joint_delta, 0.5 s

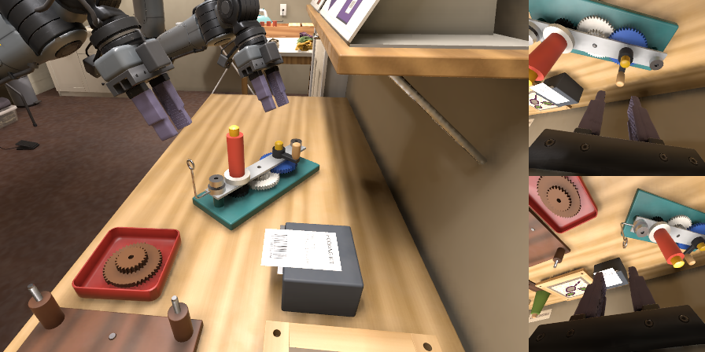R joints 2 11 -37 127 3 -96 17, 408 -45 228, 43 15 -89, -33 95 0, 36. L joints -15 -1 -3 130 -1 -85 -2, 428 216 197, 50 -5 -87, 8 100 -1, 36. Torso joints 786. Base. Camera 771 -312 409, -48 69 -54, 82 58 0

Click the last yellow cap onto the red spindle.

R427604574570542544560500 L500501500500500500500500 B500500500
